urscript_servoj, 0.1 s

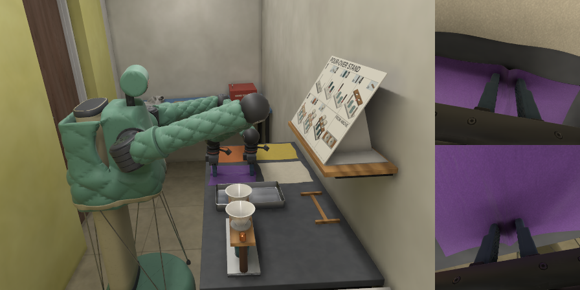R joints 111 10 -118 132 90 -59 123, 435 96 833, 0 0 -100, -11 -99 0, 26. L joints 89 39 -98 120 -96 83 -105, 635 74 834, 0 0 -100, -11 -99 0, 26. Torso joints 579. Base. Camera 398 -1450 1626, 4 93 -38, 100 -6 -6
servoj([1.9368, 0.1780, -2.0584, 2.2956, 1.5719, -1.0292, 2.1389]) # right
rq_move(196) # right
servoj([1.5523, 0.6838, -1.7152, 2.0935, -1.6751, 1.4408, -1.8285]) # left
rq_move(195) # left
set_torso([0.579])
set_base([0.000, 0.000, 0.0000])

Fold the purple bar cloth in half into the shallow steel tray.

servoj([1.9345, 0.1754, -2.0627, 2.2958, 1.5635, -1.0283, 2.1444]) # right
rq_move(197) # right
servoj([1.5498, 0.6832, -1.7164, 2.0916, -1.6765, 1.4385, -1.8295]) # left
rq_move(197) # left
